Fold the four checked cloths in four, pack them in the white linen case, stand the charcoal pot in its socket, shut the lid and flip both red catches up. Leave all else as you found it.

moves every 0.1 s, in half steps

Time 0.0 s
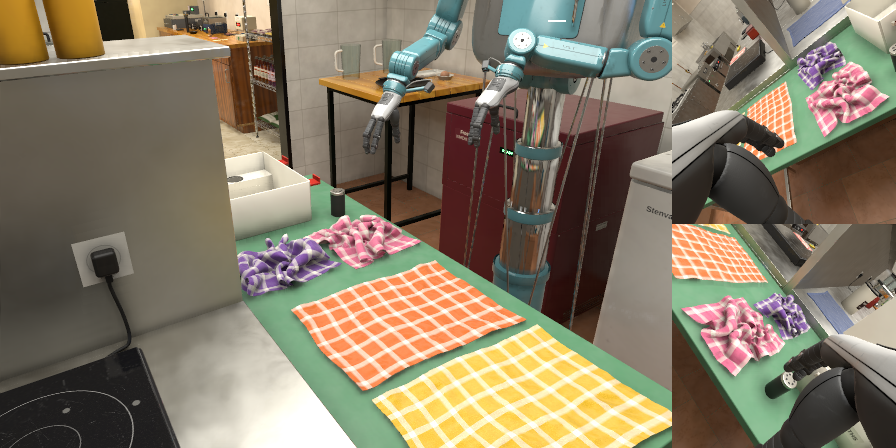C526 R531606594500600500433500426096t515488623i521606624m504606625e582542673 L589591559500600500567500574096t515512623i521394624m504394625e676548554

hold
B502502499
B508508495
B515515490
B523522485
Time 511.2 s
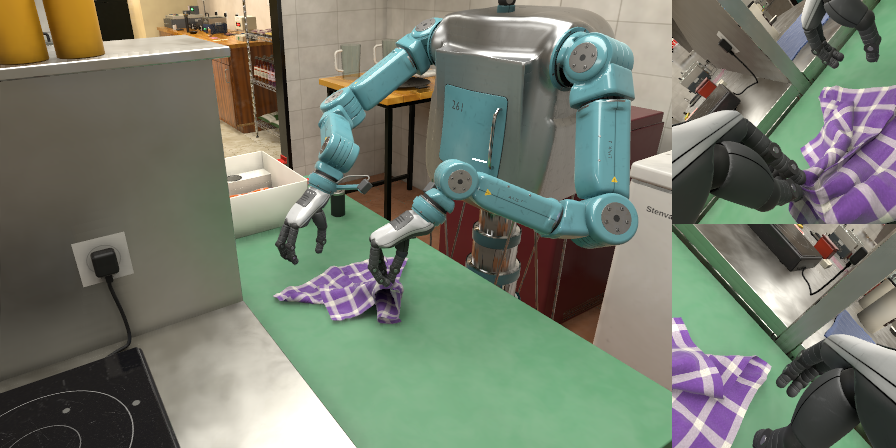C526 R483632491500600500420500440049t515515624i521579625m504579625e503579579 L521629458491600498595509529000t514461625i525453625m505449625e618604462

R545502521500508500500e498510517
R546504520500508500500
R548506518502510499500
R550510514502510499500
R547512511500508500500
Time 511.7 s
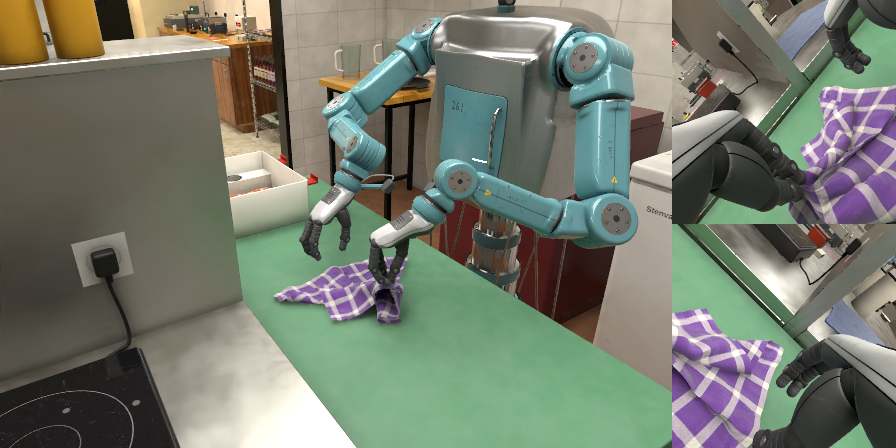C526 R495634496500600500415500447050t515515624i521579625m504579625e504583582 L521629458492600498595509529000t514461625i525453625m505449625e618604462

R532510508500506500500
hold
hold
hold
R506520495500498500500
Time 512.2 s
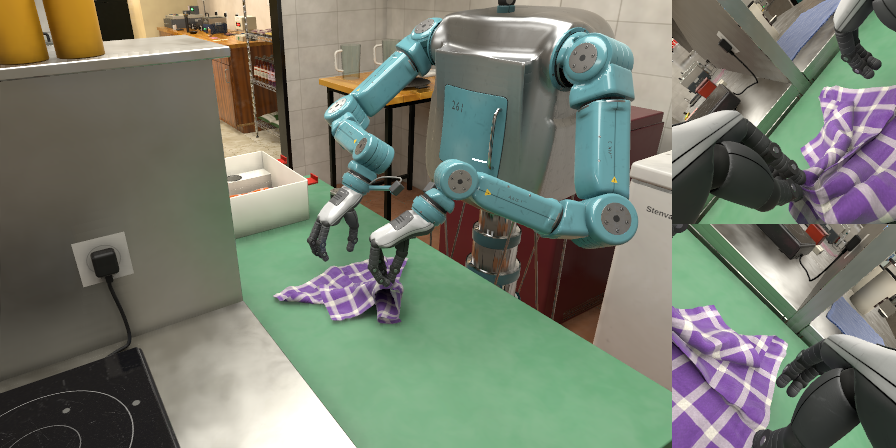C526 R498635496500600500414500448050t515515624i521579625m504579625e505584582 L521629458492600498595509529000t514461625i525453625m505449625e618604462

R511540491500496500500
R514550489500494497500
R511546491500494497500
R508530494500496500500
R503510498
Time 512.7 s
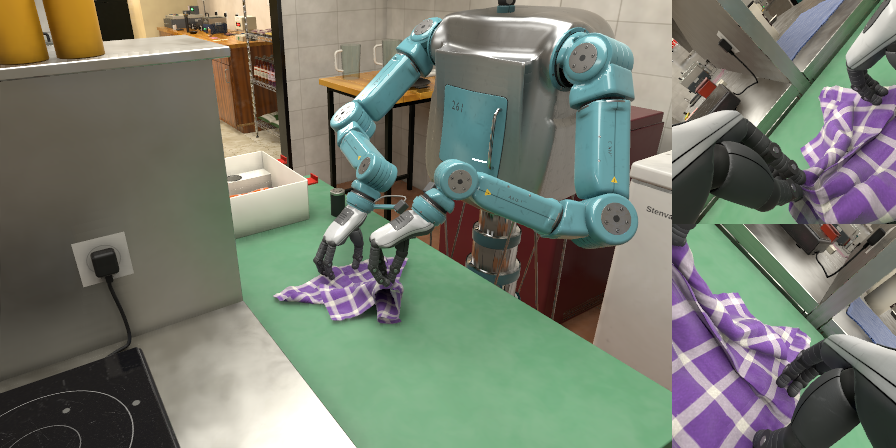C526 R500645494500600500417501445050t515515624i521579625m504579625e509588580 L521629458492600498595509529000t514461625i525453625m505449625e618604462

hold
hold
R500502500
R500504500
R500506500
R500506500
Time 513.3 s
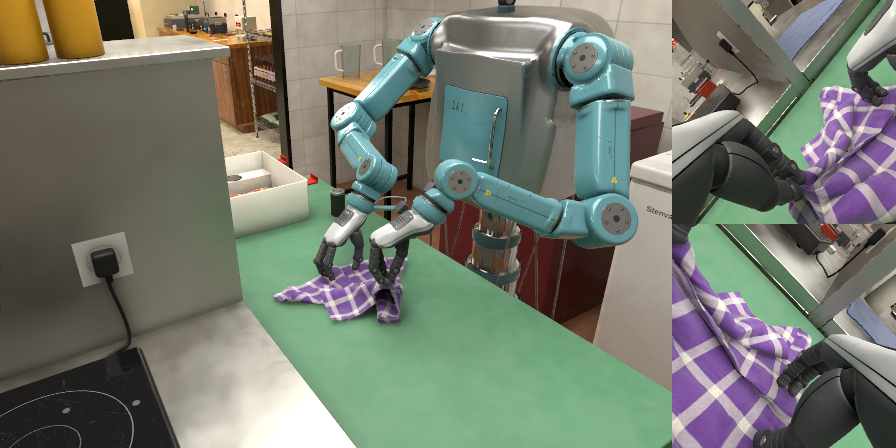C526 R501646494500600500417500445050t515515624i521579625m504579625e509589580 L521629458492600498595509529000t514461625i525453625m505449625e618604462

R500506500
R500506500
Rt500500501m501500501
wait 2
Rt500505500i500495500m500495500
hold
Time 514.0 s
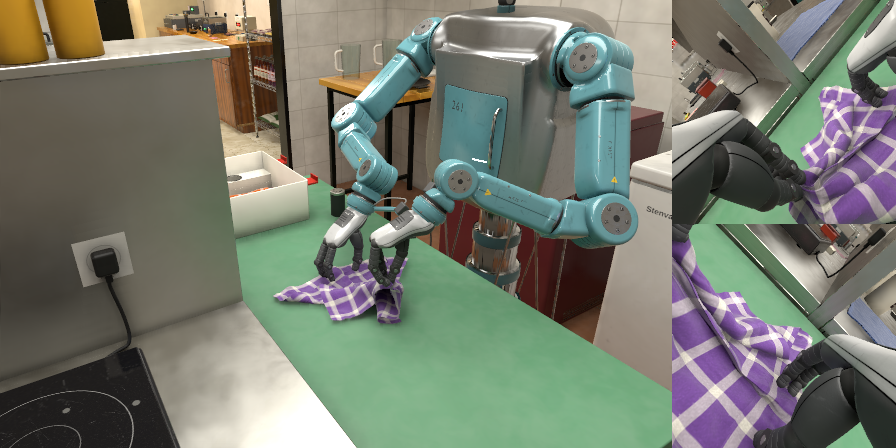C526 R501646494500600500417500445048t515515625i521578625m504578625e510589580 L521629458491600498595509529000t514461625i525453625m505449625e618604462

R500506503i500495500m500495500
Rt500505500i500496500m500496500
Ri500496500m500496500
Rt500505500i500496500m500496500
Rt500505500i500496501m500496501
